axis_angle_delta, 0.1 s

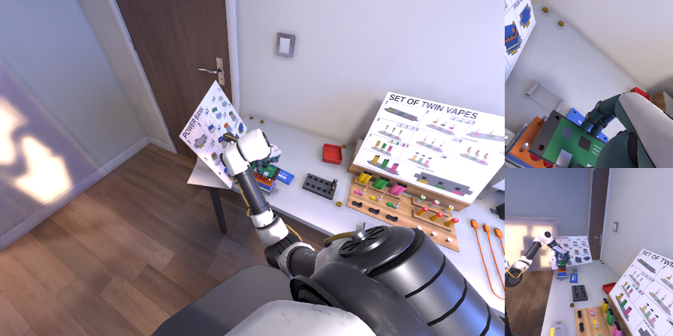R 448 -339 123, 1 -1 -100, 49 -87 2, 41, tips 14 19 124, 24 73 125, 6 76 125, -10 43 56, -22 42 51. Base. Head -32 47. Camera 76 -46 646, 55 -36 -75, -53 -85 2

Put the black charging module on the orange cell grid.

position: 0.3 0.2 0.0; gripper: 2.6; thumb: 0.3 2.1 -0.5; index: -0.1 -1.1 -0.2; middle: 0.0 -1.0 -0.3; ring: -0.1 0.0 0.1; little: 0.1 -0.1 0.1
base: 0.0 0.0 0.0
head: 0.1 0.0
